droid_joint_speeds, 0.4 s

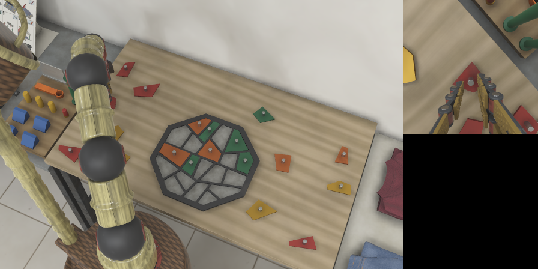R joints -49 37 25 70 0 48 79, 485 527 53, 1 0 -100, 49 87 0, 25. Torso joints 264. Base. Camera -194 -434 1550, 42 32 -85, 59 -81 -1

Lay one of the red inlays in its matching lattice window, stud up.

[0.00, 0.06, 0.02, -0.02, 0.00, -0.06, 0.00, 1.00, 0.000, 0.000, 0.000, 0.000]
